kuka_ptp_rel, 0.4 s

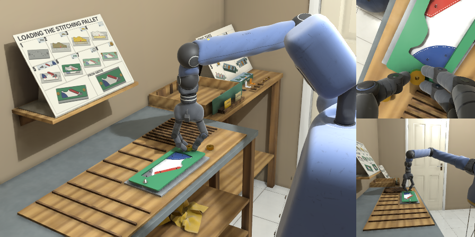R joints 123 56 -120 113 -81 15 120, 686 -400 60, 0 0 -100, 92 39 0, 17, tips 0 -21 176, 15 19 178, -15 19 178. Torso joints 477. Base. Camera -132 906 826, 51 -77 -39, -84 -54 -3

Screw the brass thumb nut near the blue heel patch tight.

PTP_REL {A1 -1.09, A2 0.21, A3 1.64, A4 -0.02, A5 -0.99, A6 -0.28, A7 38.31}
GRIP(19.8)
SET_thumb({thumb_x 0.0, thumb_y -7.1, thumb_z 1.8})
SET_index({index_x 0.0, index_y 7.5, index_z 1.8})
SET_middle({middle_x 0.0, middle_y 6.9, middle_z 1.7})
